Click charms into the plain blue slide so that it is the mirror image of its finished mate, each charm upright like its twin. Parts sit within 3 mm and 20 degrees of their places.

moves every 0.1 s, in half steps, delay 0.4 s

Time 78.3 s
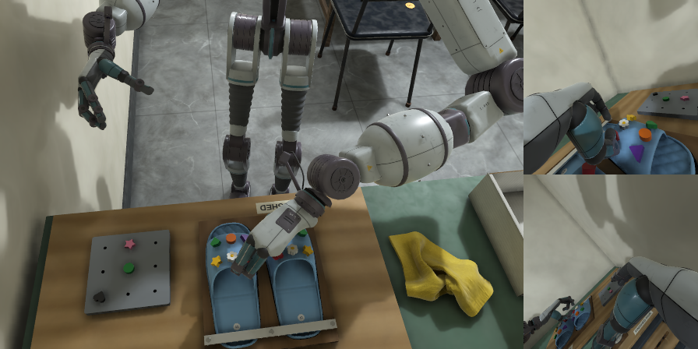C556 R423680421574525438438491422119t521486652i530630654m506630655e438666581 L499696326455585473546548575008t524462632i526421635m509446593e637652412

L487530490t500505506
Lt500507508
Lt500508509
hold
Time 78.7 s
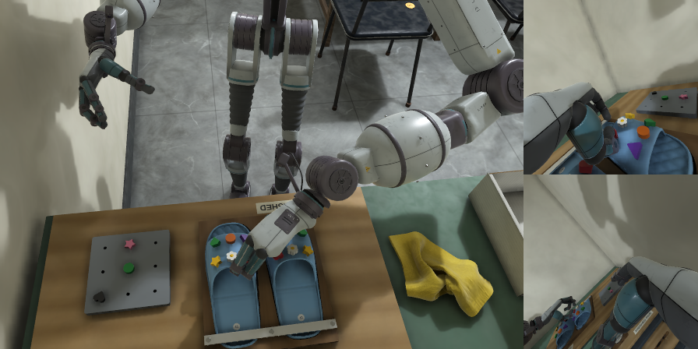C556 R423680421574525438438491422119t521486652i530630654m506630655e438666581 L498697327455585473546548575005t524459628i526421635m509446593e636653412

L490524490t501512510i499497500
L501500496t501517510i499494500e503502505
L510472500t502521509i499491500e519486505
L516460505t501526505i499490499e525480507
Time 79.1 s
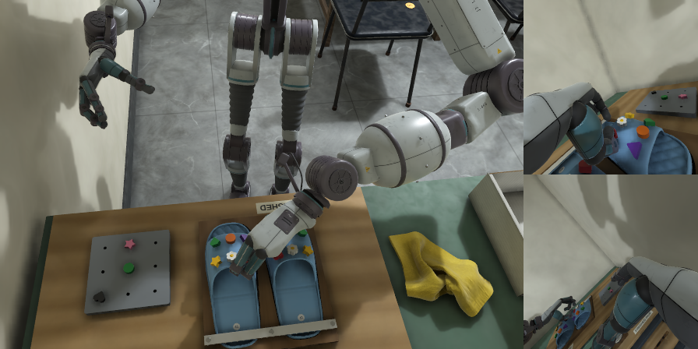C556 R423680422574525438438491422119t521486652i530630654m506630655e438666581 L498697327456586474547547575005t524459629i526421635m509446593e636653411

L520454510496498502500t501523503i499492501e524482511
L531448512489492501500t499503498e527494527
L539448512483486502500t499493498
L543464511479480501500t499490497
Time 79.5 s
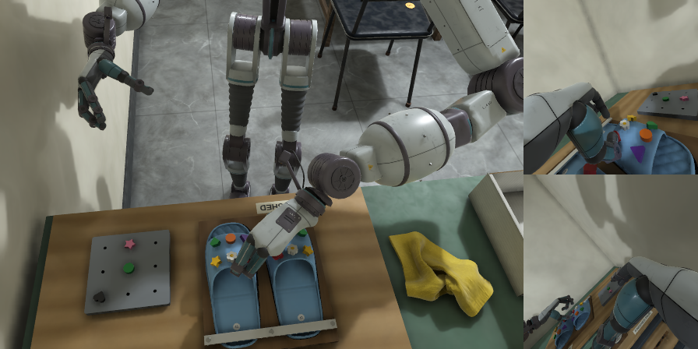C556 R422681420574525438438491422119t521486652i530630654m506630655e438666581 L499694327456586474547547575024t525475638i525413635m509446593e638651411

L539474505473476502500
L538484504470474502500
L538486504470474502500
L539486502470474502500
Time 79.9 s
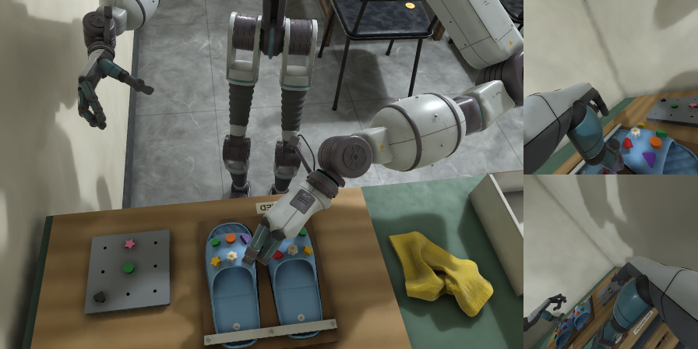C556 R423680421574525438438491422119t521486652i530630654m506630655e438666581 L506684329457583464541554574034t524481636i524407636m509446593e643649416

L538486504470474502500e481560566
L536488503472474501500e477556561
L532490502474476500500e475550554
L523494503480482500500e478540541
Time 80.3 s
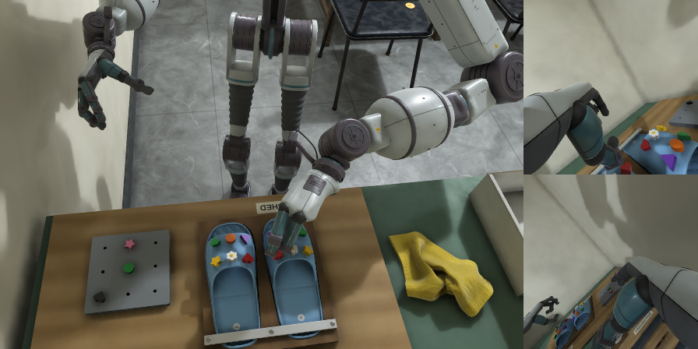C556 R423680421574525438438491422119t521486652i530630654m506630655e438666581 L514679328464573442528568568031t524478635i524407636m509446593e644661429

L514496501486488502500e483526528
L507498501492492501500
hold
L500504500
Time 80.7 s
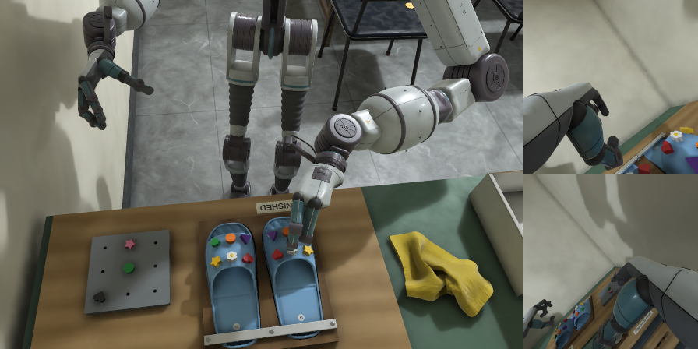C556 R423680421574525438438491422119t521486652i530630654m506630655e438666581 L521676328474561425518579558031t524478635i524407636m509446593e640671441

hold
hold
hold
hold
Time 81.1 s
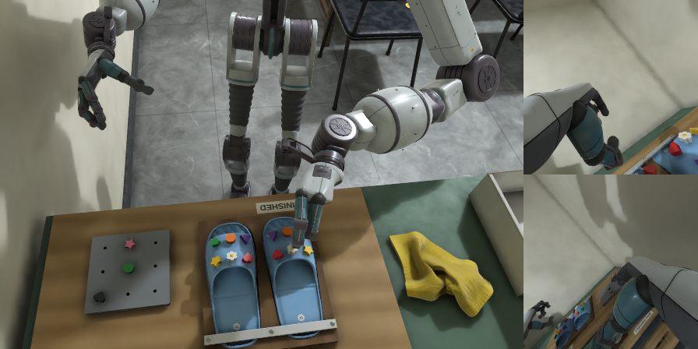C556 R423680421574525438438491422119t521486652i530630654m506630655e438666581 L523675328478557421515582555031t524478635i524407636m509446593e638675445

hold
hold
hold
hold
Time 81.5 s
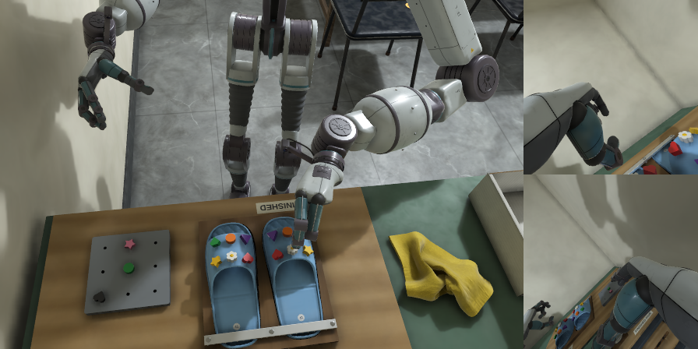C556 R423680421574525438438491422119t521486652i530630654m506630655e438666581 L523675328478557421515582555031t524478635i524407636m509446593e638675445

hold
hold
hold
hold
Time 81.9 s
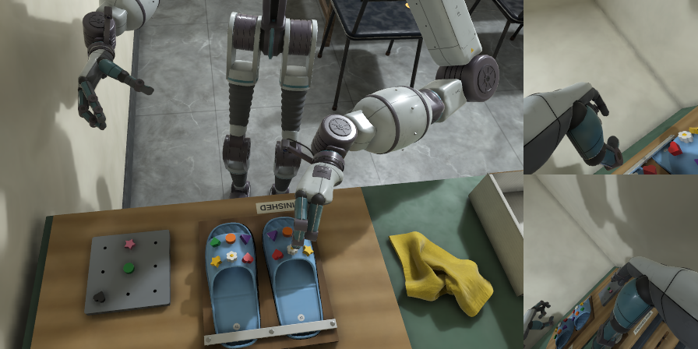C556 R423680421574525438438491422119t521486652i530630654m506630655e438666581 L523675328478557421515582555031t524478635i524407636m509446593e638675445

done
